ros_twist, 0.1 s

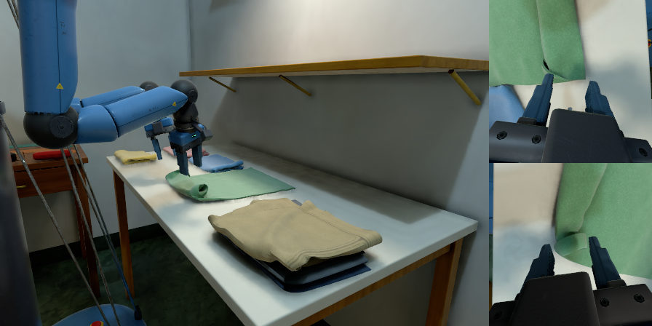R 373 -100 106, 15 23 -96, 90 37 23, 49. L 374 110 102, 14 -24 -96, -88 42 -23, 45. Base. Camera 16 -956 350, 52 82 -25, 84 -54 0

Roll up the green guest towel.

right_twist: {linear: {x: 0.013, y: -0.037, z: 0.004}, angular: {x: 0.28, y: 0.17, z: 0.72}}
right_gripper: {position: 0.053}
left_twist: {linear: {x: 0.014, y: 0.038, z: 0.010}, angular: {x: -0.23, y: 0.14, z: -0.52}}
left_gripper: {position: 0.048}
cmd_vel: {linear: {x: 0.000, y: 0.000}, angular: {z: 0.00}}
